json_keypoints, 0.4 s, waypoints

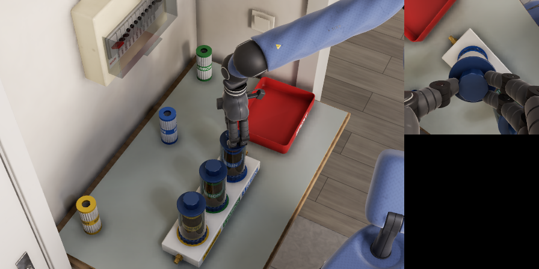R 633 -36 1084, 1 0 -100, -94 34 -1, 32, tips 0 -27 176, 15 27 177, -15 26 177. Camera -287 648 2472, 54 -34 -77, -55 -84 -1
{"arm": {"points": [631.7, -36.4, 1203.8, 656.8, -44.7, 1084.0, 608.3, -27.3, 1083.7], "thumb": [0.0, -27.4, 175.6], "index": [15.2, 26.9, 177.2], "middle": [-15.2, 26.4, 177.4]}}

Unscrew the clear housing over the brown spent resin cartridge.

{"arm": {"points": [630.7, -33.1, 1203.8, 648.7, -24.9, 1084.0, 615.3, -41.2, 1083.6], "thumb": [0.0, 2.6, 162.6], "index": [15.2, 4.1, 169.2], "middle": [-15.2, 3.6, 169.5]}}
